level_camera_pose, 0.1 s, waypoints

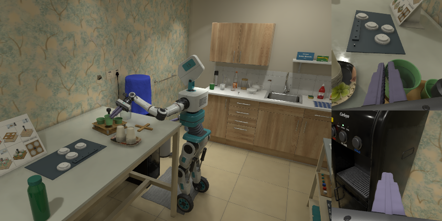R 69 1144 2755, -95 28 -13, -13 0 99, 0. L -426 705 1782, -58 46 -67, -82 -30 50, 7. Base. Camera 1920, 1 34 94, 100 -2 0
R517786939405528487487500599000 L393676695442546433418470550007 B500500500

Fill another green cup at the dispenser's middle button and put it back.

R517786939405528487486501599000 L392680695441546433419470550000
